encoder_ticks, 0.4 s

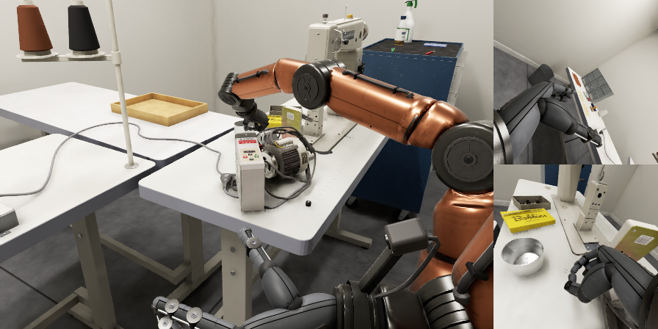R joints 57 56 -14 37 -43 67 143, 226 -824 66, 10 -50 -86, -99 -3 -10, 0, tips 15 30 90, 16 43 92, 5 38 54, -8 35 49. L joints -37 35 -26 139 -8 -74 106, 492 -1 244, 52 -83 17, -84 -47 28, 81, tips 13 10 103, 18 -89 104, 3 -89 105, -11 -90 102. Torso joints 10. Camera 524 257 471, -23 -88 -42, -97 25 1
2696,2681,1894,2465,1564,2813,3679,0,15,30,90,16,43,92,5,38,54,-8,35,49,1632,2442,1753,3635,1952,1206,3254,81,13,10,103,18,-89,104,3,-89,105,-11,-90,102,10

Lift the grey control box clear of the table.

2691,2640,1900,2491,1567,2826,3628,0,15,35,88,17,40,90,5,38,54,-8,36,48,1588,2471,1766,3632,2028,1174,3186,77,13,6,104,18,-82,106,3,-84,105,-11,-84,102,10
